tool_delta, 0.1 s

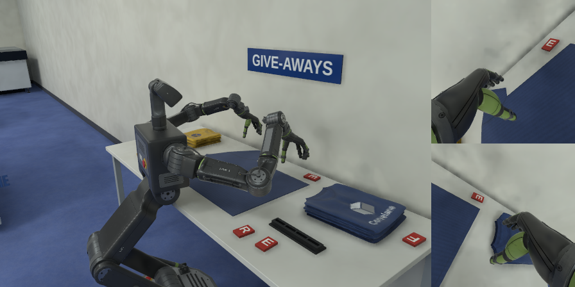R 320 602 1456, -1 100 0, 89 1 45, 86, tips 15 -1 126, 21 99 126, 4 100 126, -12 99 122, -28 98 105. L 180 616 1855, -1 100 -1, -89 -1 -45, 86, tips 15 2 126, 21 -99 126, 4 -100 126, -12 -99 122, -28 -98 105. Base. Camera 828, -1 34 94, 100 3 0

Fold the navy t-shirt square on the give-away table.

R523529515499500498486t501513501i500491501m500495500r500497500l500499501 L465480513501500498484t500486501i500508501m500505500r500503500l500501501 B500500500
